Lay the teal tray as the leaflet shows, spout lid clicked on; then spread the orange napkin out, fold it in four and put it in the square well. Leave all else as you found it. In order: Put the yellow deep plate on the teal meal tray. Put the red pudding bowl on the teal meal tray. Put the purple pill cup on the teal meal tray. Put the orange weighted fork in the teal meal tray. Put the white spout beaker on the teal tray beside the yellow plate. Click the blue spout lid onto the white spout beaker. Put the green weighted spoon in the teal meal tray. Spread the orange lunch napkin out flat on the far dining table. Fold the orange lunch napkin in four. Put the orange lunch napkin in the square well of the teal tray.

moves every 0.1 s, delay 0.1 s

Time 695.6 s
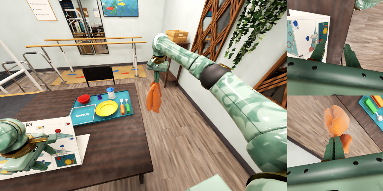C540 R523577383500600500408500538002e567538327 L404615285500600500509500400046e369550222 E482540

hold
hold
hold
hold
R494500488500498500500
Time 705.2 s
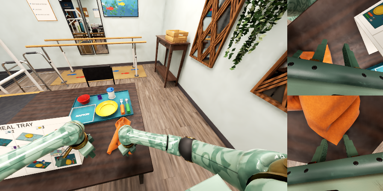C540 R481663311500600500574500567040e551602292 L433639300500600500418500557040e384572247 E482540

R501503500500500500490
hold
R502503500500500499509
hold
hold
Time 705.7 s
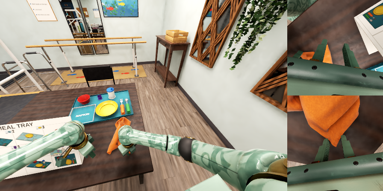C540 R481663312500600500574500567039e551602292 L433639300500600500418500557040e385572247 E482540

R501503499
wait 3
R501502499500500500490
R501502500500500500490
R500502500500500499490
hold
R500502501
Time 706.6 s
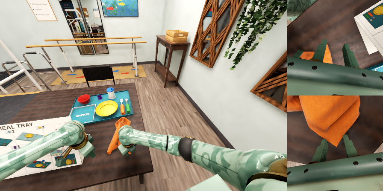C540 R481663312500600500574500567039e551602292 L433639300500600500418500557040e384572247 E482540

R500502501
R500502501500500500490
R500502501500500500490
R501502501500501500490
R501502500500501499490
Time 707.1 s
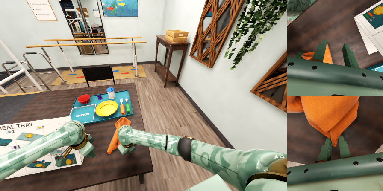C540 R480663312500600500574500568019e550602292 L433639300500600500418500557040e384572247 E482540

R501502500500500499490
R501502500500500500495
hold
hold
hold
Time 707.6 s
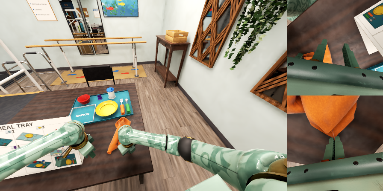C540 R480663312499600500574500567002e550602292 L433639300500600500418500557040e384572247 E482540

R506494499
R512486499
R521483499500498500500
R529487499500496499500
R537493499499495499500
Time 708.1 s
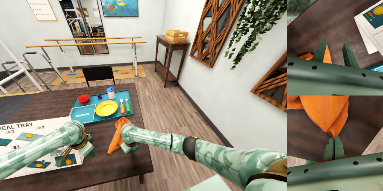C540 R488658311500600501572500569002e559602293 L433639300500600500418500557040e385572247 E482540

R542497500499494500500 L502500500
R544498500500493500500 L511503504
R545498500500493500500 L520507508500499500500
R542499501500494500500 L527509511500498500500
R538500501499495499500 L530510512
